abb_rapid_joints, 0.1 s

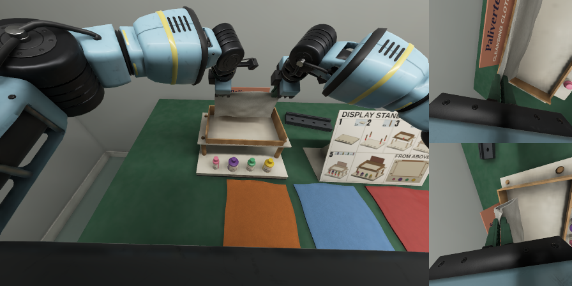R joints 113 37 -81 87 -116 79 -38, 662 -212 1101, 57 -1 -82, -82 1 -57, 4. L joints 128 2 -105 65 80 -69 -24, 666 -15 1101, 57 0 -82, -82 1 -57, 4. Torso joints 456. Base. Camera 162 2 1370, 67 1 -74, 2 -100 0
T_ROB_R: MoveAbsJ [113.1,36.6,-80.6,87.5,-115.6,79.0,-38.2], vmax, fine, tool0;
T_ROB_R: g_MoveTo 4.4;
T_ROB_L: MoveAbsJ [127.9,2.2,-104.8,65.1,79.9,-68.9,-23.7], vmax, fine, tool0;
T_ROB_L: g_MoveTo 4.4;
Set_torso [455.8];
Set_base [0.0,0.0,0.0];

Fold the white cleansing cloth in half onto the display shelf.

T_ROB_R: MoveAbsJ [112.5,35.5,-80.8,84.8,-116.2,77.7,-39.2], vmax, fine, tool0;
T_ROB_R: g_MoveTo 0.0;
T_ROB_L: MoveAbsJ [126.8,1.3,-104.9,62.3,79.5,-68.1,-25.3], vmax, fine, tool0;
T_ROB_L: g_MoveTo 2.7;
Set_base [0.0,-0.2,0.0];
